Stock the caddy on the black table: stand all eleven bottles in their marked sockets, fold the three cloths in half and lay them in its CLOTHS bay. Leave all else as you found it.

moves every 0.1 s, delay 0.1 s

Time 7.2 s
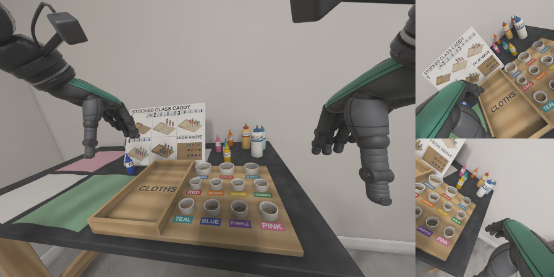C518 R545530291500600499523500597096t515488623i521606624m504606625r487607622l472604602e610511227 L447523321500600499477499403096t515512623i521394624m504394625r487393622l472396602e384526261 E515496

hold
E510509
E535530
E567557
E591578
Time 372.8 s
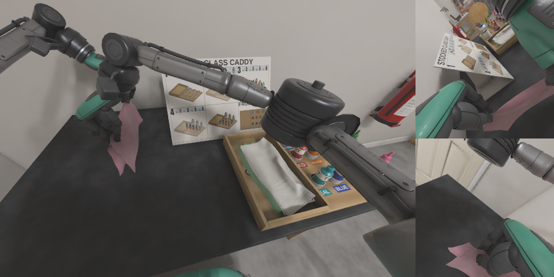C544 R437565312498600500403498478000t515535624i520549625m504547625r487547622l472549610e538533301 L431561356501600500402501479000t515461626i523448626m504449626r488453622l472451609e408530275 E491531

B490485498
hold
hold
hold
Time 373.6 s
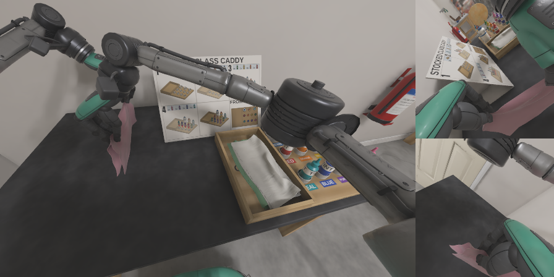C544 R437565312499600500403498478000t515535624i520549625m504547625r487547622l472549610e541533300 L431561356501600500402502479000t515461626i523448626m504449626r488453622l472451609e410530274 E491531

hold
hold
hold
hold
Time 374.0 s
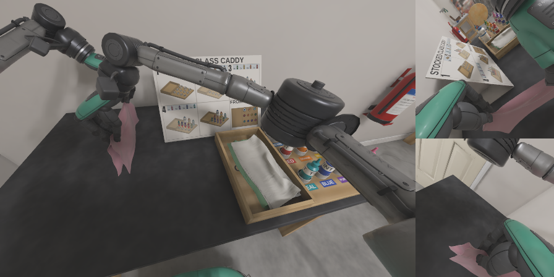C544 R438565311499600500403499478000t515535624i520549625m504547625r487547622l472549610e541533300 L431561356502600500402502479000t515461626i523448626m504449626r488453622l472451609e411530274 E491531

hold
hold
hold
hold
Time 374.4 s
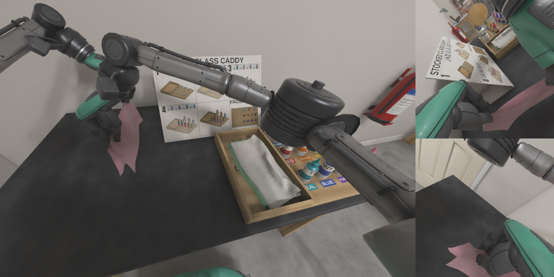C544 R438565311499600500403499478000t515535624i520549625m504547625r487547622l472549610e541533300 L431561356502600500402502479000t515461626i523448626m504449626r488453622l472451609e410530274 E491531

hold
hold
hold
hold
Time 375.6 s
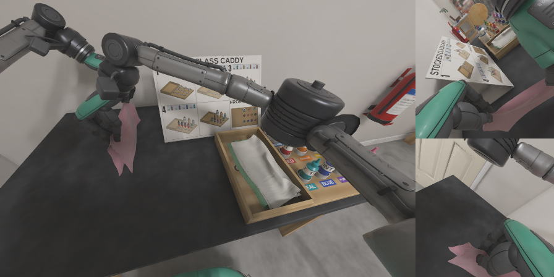C544 R437565312499600500403499478000t515535624i520549625m504547625r487547622l472549610e541533300 L431561356501600500402502479000t515461626i523448626m504449626r488453622l472451609e410530274 E491531

hold
hold
hold
hold
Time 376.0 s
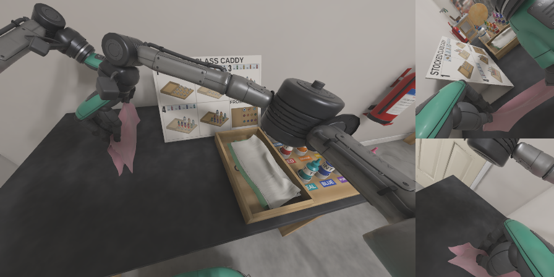C544 R437565312499600500403499478000t515535624i520549625m504547625r487547622l472549610e541533300 L431561356501600500402502479000t515461626i523448626m504449626r488453622l472451609e410530274 E491531

hold
hold
hold
hold
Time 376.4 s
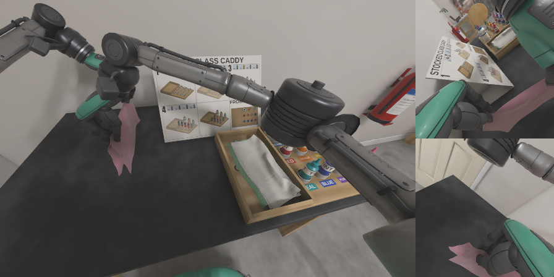C544 R437565312499600500403499478000t515535624i520549625m504547625r487547622l472549610e541533300 L431561356501600500402502479000t515461626i523448626m504449626r488453622l472451609e410530274 E491531

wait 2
R500500499 L500499499
R501499493 L501499493
R503498486 L503499486
R506498478 L505497477500499500500
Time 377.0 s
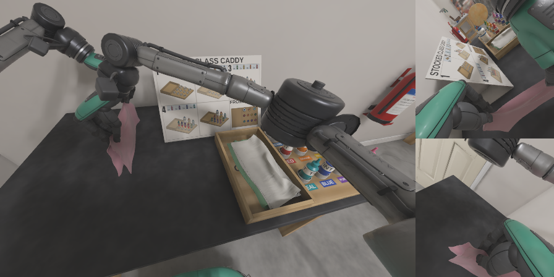C544 R438565310499600500403499478000t515535624i520549625m504547625r487547622l472549610e541533300 L432561355501600500402501479000t515461626i523448626m504449626r488453622l472451609e409530273 E491531

R508497471500499500500 L507496470
R512496467 L510496465500499500500
R515495467500499500500e518495502 L512495465
R517495471 L513495469499499500500
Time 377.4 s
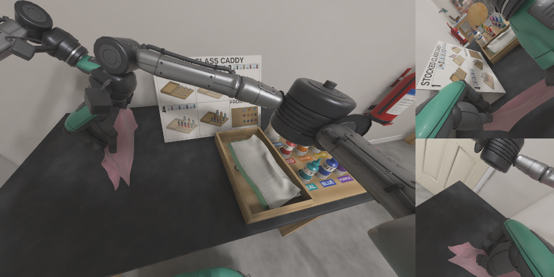C544 R441564299498600500403498477000t515535624i520549625m504547625r487547622l472549610e547533301 L435560344501600501403501478000t515461626i523448626m504449626r488453622l472451609e396534263 E491531

R518495475 L515495473e486498484
R523494479 L521494478
R529493481 L528492481
R535492483 L535492484
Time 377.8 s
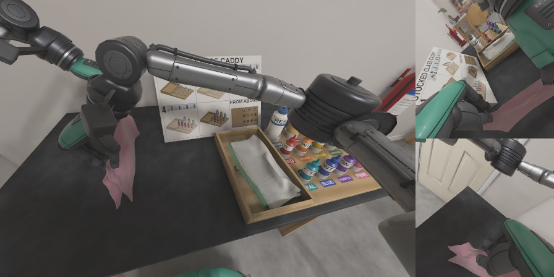C544 R450562288498600500403498476000t515535624i520549625m504547625r487547622l472549610e556532301 L442558332501600500403501477000t515461626i523448626m504449626r488453622l472451609e389534255 E491531

R539492486 L539492486500500500500
R542492490e539499494 L543492489
R542493493e540498491 L543493493
R541494498 L542494498
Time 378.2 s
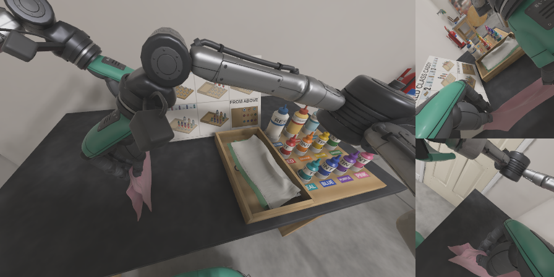C544 R466559282498600500403498476000t515535624i520549625m504547625r487547622l472549610e571532300 L458554326500600500403500477000t515461626i523448626m504449626r488453622l472451609e391534258 E491531

R540494502 L540494501
R539495504 L538495504e519493518
R538495505 L537495505e520491517
R538496506 L537495505
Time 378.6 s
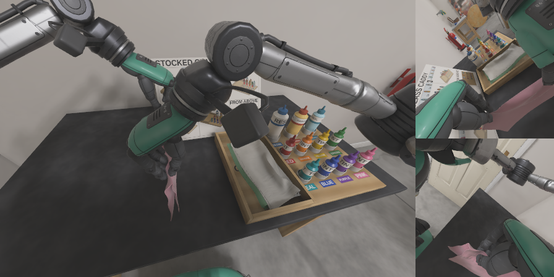C544 R484557282498600500403498476000t515535624i520549625m504547625r487547622l472549610e588533294 L475552326500600500403500477000t515461626i523448626m504449626r488453622l472451609e398531265 E491531

R538496506 L538496505
R538496506 L539497505
R539496507 L539497506
R539497507 L538497506
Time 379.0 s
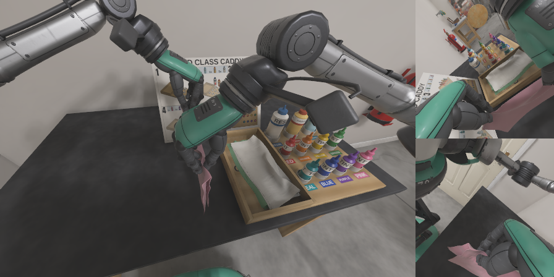C544 R500556285498600500403498476000t515535624i520549625m504547625r487547622l472549610e603535285 L492551329500600500403500477000t515461626i523448626m504449626r488453622l472451609e409529273 E491531

R539499506 L538498506e528492513
R538500507e526498470 L537500506e529492511
R537502507 L536502507e529495510
R531503507500499500500 L531502507
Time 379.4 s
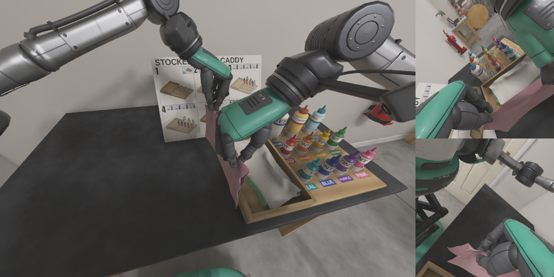C544 R517555288499600500403499476000t515535624i520549625m504547625r487547622l472549610e615535273 L508550331500600499403500477000t515461626i523448626m504449626r488453622l472451609e422526279 E491531

R525504506 L524504506
R517502505 L516503504
R510502503 L510502502
R504501501 L504501501
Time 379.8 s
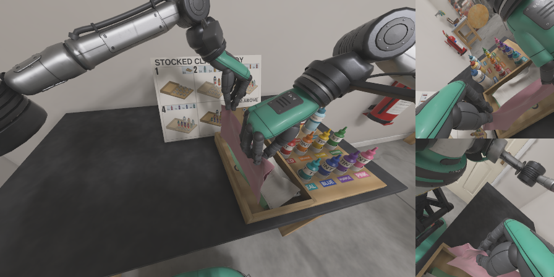C544 R528556291498600500403498476000t515535624i520549625m504547625r487547622l472549610e621535263 L519551334500600500403500477000t515461626i523448626m504449626r488453622l472451609e431525282 E491531

L501500500
hold
hold
hold
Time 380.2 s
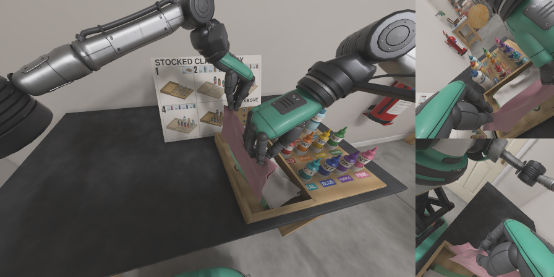C544 R529556292498600500403499476000t515535624i520549625m504547625r487547622l472549610e622535262 L521552334500600500403500477000t515461626i523448626m504449626r488453622l472451609e433525282 E491531

hold
hold
hold
hold
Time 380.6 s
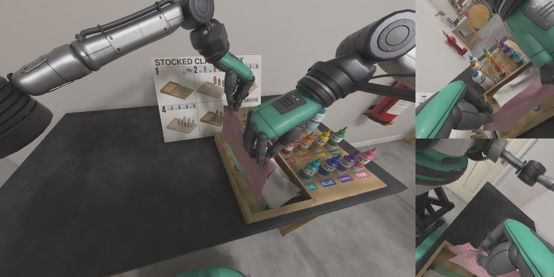C544 R529556292499600500403499476000t515535624i520549625m504547625r487547622l472549610e622535262 L521552334501600500403501477000t515461626i523448626m504449626r488453622l472451609e433525282 E491531

hold
hold
R500500500 L500500500
R500504500 L500505500
R500509500 L499510500
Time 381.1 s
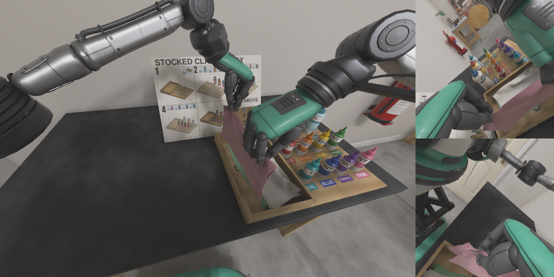C544 R529557292498600500403499476000t515535624i520549625m504547625r487547622l472549610e622535262 L521552334501600500403501477000t515461626i523448626m504449626r488453622l472451609e433525282 E491531

R500512500 L499513501
R500512501 L500513501
R501512500 L500513500
R501512500 L500511500
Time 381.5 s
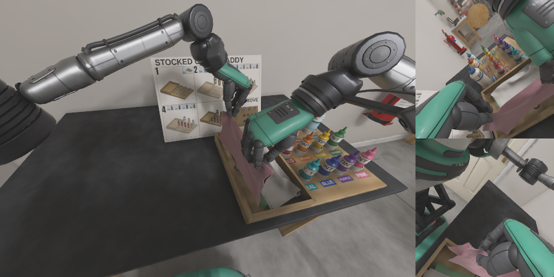C544 R529562292499600500403499476000t515535624i520549625m504547625r487547622l472549610e622536261 L520558335501600500403500477000t515461626i523448626m504449626r488453622l472451609e432528282 E491531

R503512501 L500510500
R505512501 L501509500
R508511501499501500500 L501509500500499500500
R509510501 L501508500
